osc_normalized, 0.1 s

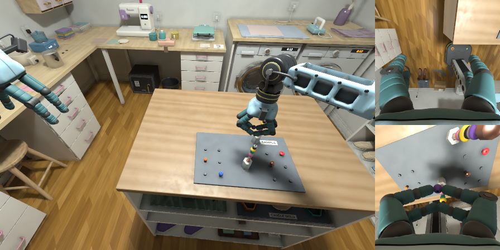R 518 -179 142, -13 4 -99, -26 -97 0, 11, tips 19 -13 109, 19 14 109, -19 6 108, -19 -7 108. L 375 381 322, 0 0 -100, 0 -100 0, 112, tips 19 66 131, 19 -66 131, -19 -66 131, -19 66 131. Base. Camera 134 8 562, 69 6 -72, 9 -100 0

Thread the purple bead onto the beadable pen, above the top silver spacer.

[-0.088, 0.004, 0.021, 0.000, 0.000, 0.000, 1.00, 0.000, 0.008, 0.002, 0.000, 0.000, 0.000, 0.000, 0.000, 0.000, 0.000, 0.000, 0.000, 0.000, 0.000, 0.000, 0.000, 0.000, 0.000, -1.00, 0.000, 0.000, 0.000, 0.000, 0.000, 0.000, 0.000, 0.000, 0.000, 0.000, 0.000, 0.000, 0.000, 0.000, 0.000]
